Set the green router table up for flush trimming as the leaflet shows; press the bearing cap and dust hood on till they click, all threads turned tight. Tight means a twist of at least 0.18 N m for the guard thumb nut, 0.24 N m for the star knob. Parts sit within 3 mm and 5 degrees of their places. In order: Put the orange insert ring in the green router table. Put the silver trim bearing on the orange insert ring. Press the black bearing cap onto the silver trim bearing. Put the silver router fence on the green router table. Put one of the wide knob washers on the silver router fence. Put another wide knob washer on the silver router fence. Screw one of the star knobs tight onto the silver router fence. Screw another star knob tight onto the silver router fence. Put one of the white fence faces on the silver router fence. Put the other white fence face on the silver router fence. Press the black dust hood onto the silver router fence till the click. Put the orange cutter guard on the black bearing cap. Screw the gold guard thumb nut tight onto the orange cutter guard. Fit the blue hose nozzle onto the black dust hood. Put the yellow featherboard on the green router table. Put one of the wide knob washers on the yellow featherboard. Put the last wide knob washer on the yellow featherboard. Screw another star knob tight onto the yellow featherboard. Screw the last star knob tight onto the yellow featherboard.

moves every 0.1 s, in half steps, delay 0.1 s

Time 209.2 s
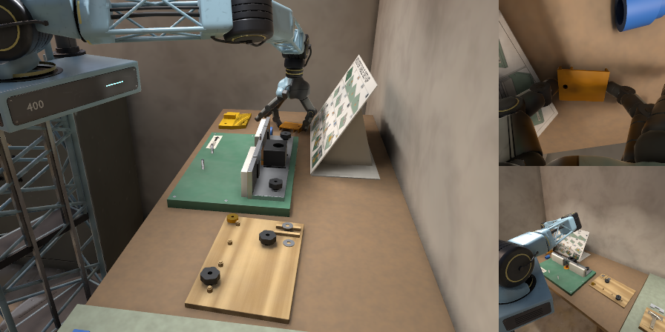C526 R539624592500600500411500545074t500451674i530625657m500549677r470620661e499520489

Rt500511500i500493506m500484499r500495504
Ri500492506r500494505
R500500500t500511497i500492506m500484498r500495503
R500496500i500492506r500497502
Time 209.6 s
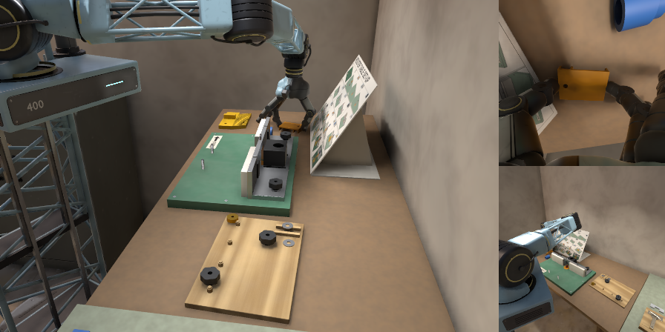C526 R539624592500600500411500546072t500453675i530616664m500548678r470612667e499520489

R500492500i500492505r500497502
R500486500t500510498i500492505r500494504
R498478499i500492505r500495503e500494493
R500466497i500492505
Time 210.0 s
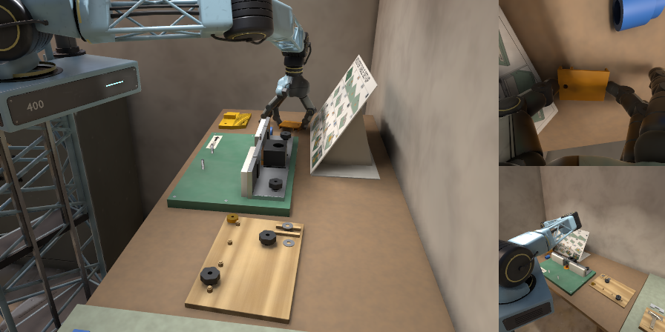C526 R539622592500600500411500545072t500453674i530607670m500548678r470607671e499519489

R499450494i500492505r500498501
R495428489500498500500i500494503r500497501
R488414476e500450466
R480412459499496502500r500496502e498446444
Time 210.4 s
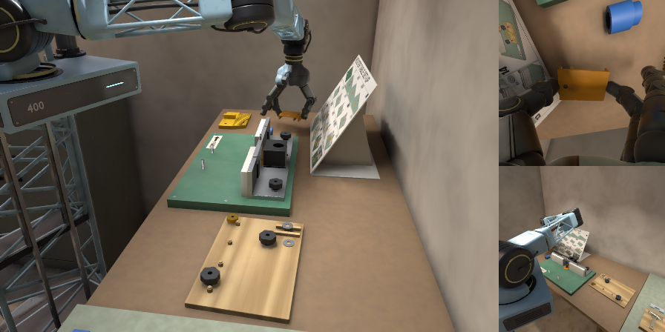C526 R538610591501600500410500545072t500453674i530598675m500548678r470603673e499513486

R473422441499494502500i500498500r500495502e497446432
R465438425499492502500e495450415
R459452414499490502500i500498501r500496502e492456405
R456470407499490502500r500497501e488466400
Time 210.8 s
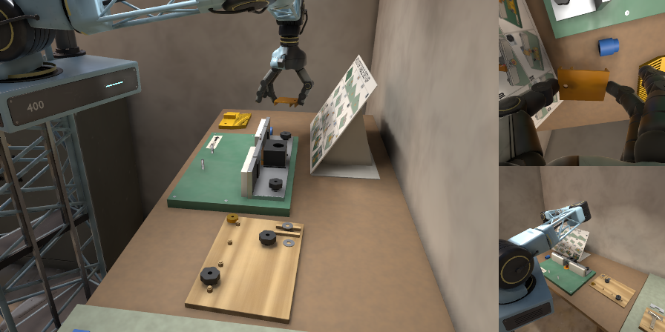C526 R532595578501600500408501540072t500453674i530595676m500548678r470597675e499501472

R456482404499490502500e485474401
R454492403499490502500e481476403
R454498403499490502500e478480403
R452500402500490503500e475484405
